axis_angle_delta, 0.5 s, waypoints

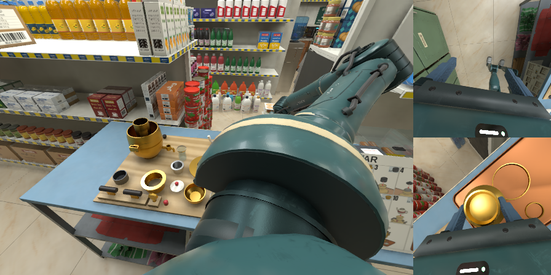R 39 -803 932, -7 -49 -87, -99 15 -1, 71. L 452 369 1134, 0 0 -100, 0 -100 0, 110. Base. Head -63 38. Camera 69 -78 1389, 36 -70 -62, -89 -46 0

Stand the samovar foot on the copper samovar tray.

right position: -10.2 -4.1 -3.9; rotation: -0.06 0.14 -0.99 3.1; gripper: 6.1
left position: 0.0 0.1 0.0
base: 0.0 0.0 0.0
head: 0.1 0.0
